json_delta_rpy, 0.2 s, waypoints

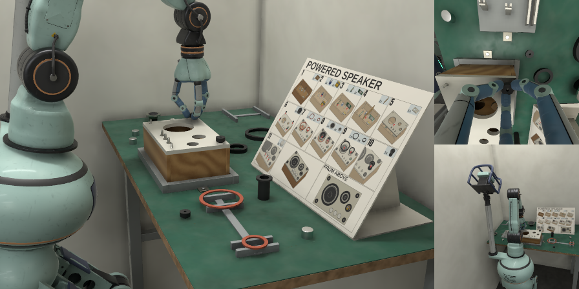R 321 46 111, 0 1 -100, 88 -48 0, 15, tips 0 -14 146, 14 9 146, -14 6 145. Base. Camera -87 -1248 481, 33 89 -32, 94 -34 0

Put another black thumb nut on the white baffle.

{"arm": {"position": {"x": 0.0, "y": 0.0, "z": -1.0}, "rotation": {"roll": -0.1, "pitch": 0.2, "yaw": -29.3}, "grip": 0.00, "thumb": {"thumb_x": 0.0, "thumb_y": 10.8, "thumb_z": -5.3}, "index": {"index_x": -16.8, "index_y": -5.6, "index_z": -8.8}, "middle": {"middle_x": 12.0, "middle_y": -6.5, "middle_z": -6.4}}, "base": {"forward": -0.1, "left": -0.1, "turn_left": 0.0}}
